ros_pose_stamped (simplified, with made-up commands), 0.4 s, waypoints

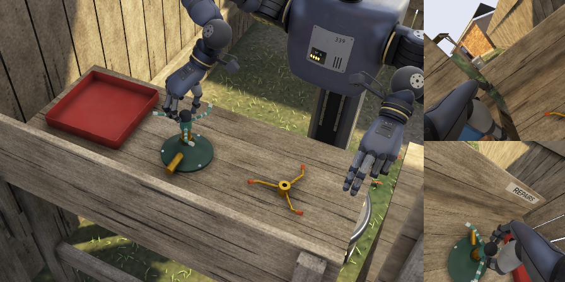R 530 -213 151, 0 0 -100, 91 -42 0, 34, tips 15 22 124, 24 71 126, 6 71 125, -10 40 66, -21 40 59. L 529 248 203, 31 -3 -95, -95 -6 -31, 96, tips 15 12 123, 23 -106 124, 6 -106 125, -10 -40 66, -21 -39 60. Camera 1260 360 980, -59 -39 -71, -56 83 1
right_pose: {position: {x: 0.5297, y: -0.2133, z: 0.1508}, orientation: {x: -0.844, y: -0.537, z: -0.002, w: 0.000}}
right_gripper: {position: 0.0341}
right_thumb: {thumb_x: 0.0149, thumb_y: 0.0220, thumb_z: 0.1242}
right_index: {index_x: 0.0240, index_y: 0.0709, index_z: 0.1255}
right_middle: {middle_x: 0.0062, middle_y: 0.0712, middle_z: 0.1254}
right_ring: {ring_x: -0.0099, ring_y: 0.0402, ring_z: 0.0659}
right_little: {little_x: -0.0211, little_y: 0.0396, little_z: 0.0590}
left_pose: {position: {x: 0.5289, y: 0.2479, z: 0.2028}, orientation: {x: -0.718, y: 0.679, z: -0.122, w: 0.098}}
left_gripper: {position: 0.0960}
left_thumb: {thumb_x: 0.0151, thumb_y: 0.0123, thumb_z: 0.1230}
left_index: {index_x: 0.0232, index_y: -0.1055, index_z: 0.1243}
left_middle: {middle_x: 0.0059, middle_y: -0.1062, middle_z: 0.1253}
left_ring: {ring_x: -0.0100, ring_y: -0.0399, ring_z: 0.0660}
left_little: {little_x: -0.0213, little_y: -0.0386, little_z: 0.0600}

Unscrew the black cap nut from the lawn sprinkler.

right_pose: {position: {x: 0.5300, y: -0.2125, z: 0.1502}, orientation: {x: -0.991, y: -0.132, z: 0.000, w: 0.001}}
right_gripper: {position: 0.0342}
right_thumb: {thumb_x: 0.0148, thumb_y: 0.0221, thumb_z: 0.1242}
right_index: {index_x: 0.0240, index_y: 0.0701, index_z: 0.1255}
right_middle: {middle_x: 0.0062, middle_y: 0.0712, middle_z: 0.1253}
right_ring: {ring_x: -0.0099, ring_y: 0.0401, ring_z: 0.0655}
right_little: {little_x: -0.0208, little_y: 0.0396, little_z: 0.0591}
left_pose: {position: {x: 0.5290, y: 0.2485, z: 0.2024}, orientation: {x: -0.718, y: 0.678, z: -0.122, w: 0.097}}
left_thumb: {thumb_x: 0.0150, thumb_y: 0.0120, thumb_z: 0.1231}
left_index: {index_x: 0.0226, index_y: -0.1057, index_z: 0.1242}
left_middle: {middle_x: 0.0055, middle_y: -0.1062, middle_z: 0.1253}
left_ring: {ring_x: -0.0102, ring_y: -0.0399, ring_z: 0.0663}
left_little: {little_x: -0.0208, little_y: -0.0385, little_z: 0.0604}
